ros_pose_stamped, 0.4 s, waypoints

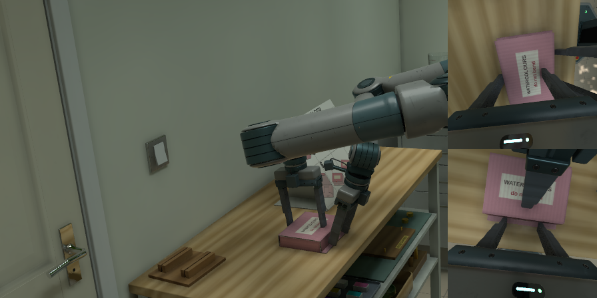R 455 115 20, 34 4 -94, 11 -99 0, 77. L 555 124 43, -11 -1 -99, -99 -11 11, 95. Base. Camera -406 1600 794, 62 -74 -28, -78 -62 -11
right_pose: {position: {x: 0.4548, y: 0.1152, z: 0.0196}, orientation: {x: -0.984, y: -0.054, z: -0.172, w: 0.010}}
right_gripper: {position: 0.0768}
left_pose: {position: {x: 0.5552, y: 0.1242, z: 0.0426}, orientation: {x: 0.746, y: -0.664, z: -0.035, w: 0.041}}
left_gripper: {position: 0.0954}
base: {forward: 0.0000, left: 0.0000, turn_left: 0.000}

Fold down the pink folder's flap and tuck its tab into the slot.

right_pose: {position: {x: 0.4207, y: 0.0928, z: 0.0751}, orientation: {x: -0.984, y: -0.055, z: -0.171, w: 0.010}}
right_gripper: {position: 0.0802}
left_pose: {position: {x: 0.5641, y: 0.1257, z: 0.0998}, orientation: {x: 0.745, y: -0.665, z: -0.035, w: 0.040}}
left_gripper: {position: 0.0935}
base: {forward: -0.0001, left: 0.0000, turn_left: 0.000}
